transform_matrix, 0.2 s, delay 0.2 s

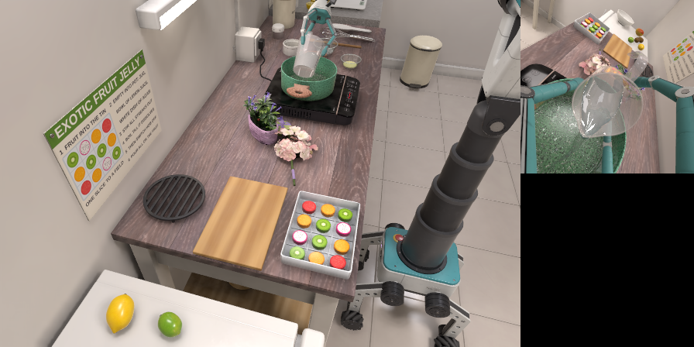R 572 -219 221, 2 88 -48, 100 2 9, 81, tips 0 -46 199, 41 24 200, -40 23 199. Base. Camera 384 1014 808, 21 -69 -69, -96 -29 0
matrix: -0.094 0.995 0.024 0.572 0.477 0.024 0.878 -0.219 0.874 0.094 -0.477 0.221; gripper: 0.081; thumb: 0.000 -0.046 0.199; index: 0.041 0.024 0.200; middle: -0.040 0.023 0.199
base: 0.000 0.000 0.000

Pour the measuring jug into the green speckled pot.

matrix: -0.094 0.995 0.026 0.572 0.427 0.017 0.904 -0.216 0.899 0.096 -0.427 0.225; gripper: 0.066; thumb: 0.000 -0.032 0.198; index: 0.025 0.011 0.197; middle: -0.022 0.013 0.196
